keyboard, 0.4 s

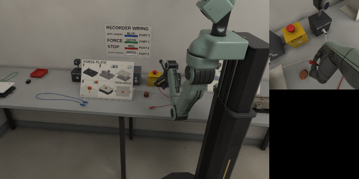R 179 813 1438, -67 73 9, 66 54 51, 2, tips 22 39 128, 25 65 130, 8 54 76, -13 52 67. Base. Camera 1720, 0 51 86, 100 0 0

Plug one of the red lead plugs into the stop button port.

> a5 f16 w26 k7 e14 j6 x2 thumb 0 1 -1 index 0 -1 -1
